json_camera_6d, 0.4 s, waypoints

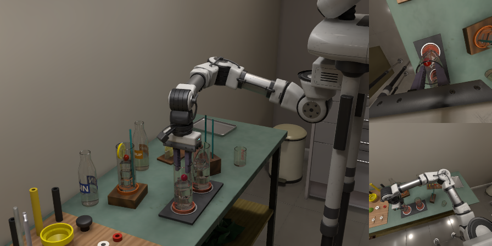R -5 139 1451, 2 92 38, -88 -16 44, 24. Base. Camera 1701, -1 -92 -39
{"arm": {"position": [-0.005, 0.139, 1.451], "rotation": [-0.472, 0.344, -0.812, -0.881, -0.162, 0.444], "gripper": 0.024}, "base": [0.000, 0.000, 0.000]}

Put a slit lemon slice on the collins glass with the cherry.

{"arm": {"position": [-0.005, 0.124, 1.445], "rotation": [-0.472, 0.344, -0.812, -0.882, -0.162, 0.443], "gripper": 0.028}, "base": [0.000, 0.000, 0.000]}
